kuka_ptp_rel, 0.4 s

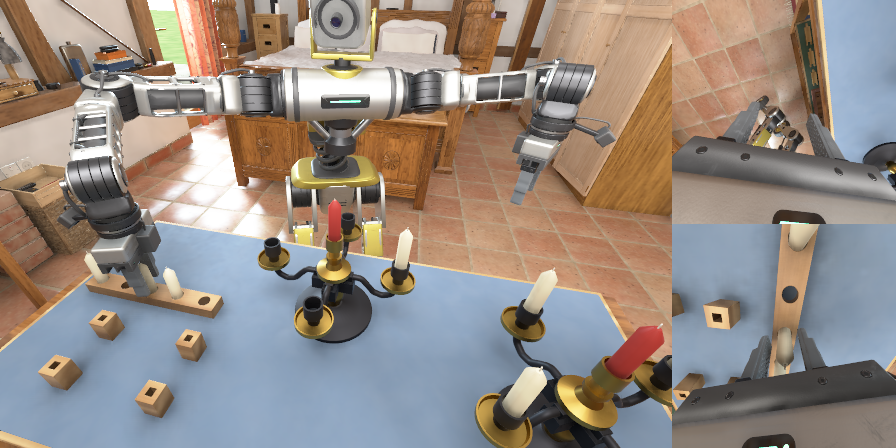R joints 108 69 -117 92 96 -81 111, 443 -412 61, 0 0 -100, -100 0 0, 38. L joints 117 75 -103 114 -78 99 -100, 371 340 166, 0 0 -100, 66 -75 0, 67. Torso joints 351. Base. Camera 889 -120 488, -80 10 -59, 12 99 1

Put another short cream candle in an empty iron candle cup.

R: PTP_REL {A1 -0.09, A2 -0.04, A3 0.00, A4 -0.05, A5 0.00, A6 0.06, A7 0.00}
R: GRIP(0.0)
